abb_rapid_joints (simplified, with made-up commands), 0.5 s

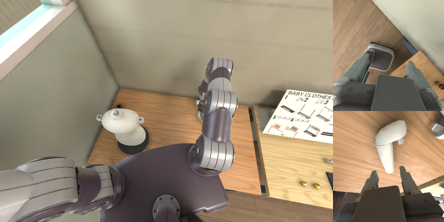R joints 26 68 10 86 -28 38 -19, 345 -401 79, -40 -13 -91, 32 -95 -1, 54. L joints 98 2 22 130 -1 23 1, 22 446 309, -1 4 -100, 99 14 -1, 94. Torso joints 749. Base. Camera 5 -18 908, 48 -13 -87, -27 -96 0
T_ROB_R: MoveAbsJ [26.2,67.8,9.8,86.4,-28.3,38.1,-18.9], v10, fine, tool0;
T_ROB_R: g_MoveTo 54.1;
T_ROB_L: MoveAbsJ [98.2,2.3,22.0,130.1,-0.8,23.5,0.7], v10, fine, tool0;
T_ROB_L: g_MoveTo 94.0;
Set_torso [749.3];
Set_base [0.0,0.0,0.0];

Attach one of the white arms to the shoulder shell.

T_ROB_R: MoveAbsJ [26.7,73.2,10.2,81.8,-29.3,37.0,-18.2], v80, fine, tool0;
Set_base [0.0,-0.1,0.0];
